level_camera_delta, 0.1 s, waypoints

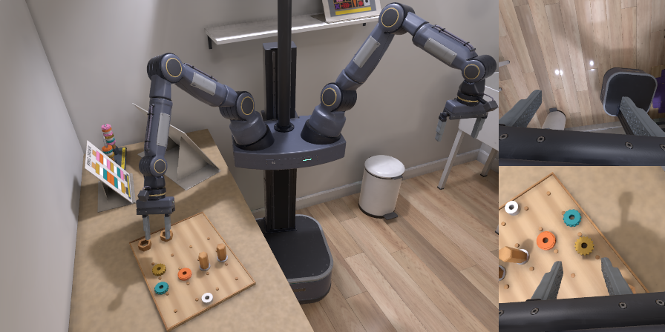R -335 812 800, 0 87 -50, -100 1 1, 53. L 645 610 1000, 0 100 0, -100 0 -8, 110. Base. Camera 1730, -3 57 82, 100 5 0

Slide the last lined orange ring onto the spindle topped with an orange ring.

R540517464500489501500 L500500500500500500500 B500500500
